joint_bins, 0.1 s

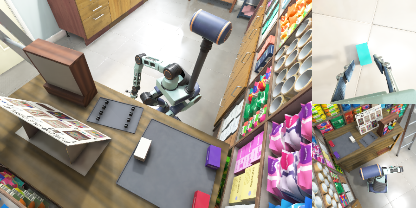R joints 77 100 12 85 -3 -17 -46, 259 -371 90, 25 -16 -95, -51 -86 1, 70. Torso joints 22. Base. Camera 669 684 1656, -35 -46 -82, -85 52 7

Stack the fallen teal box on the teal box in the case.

129 133 128 123 126 129 128 130 128 128 128 128
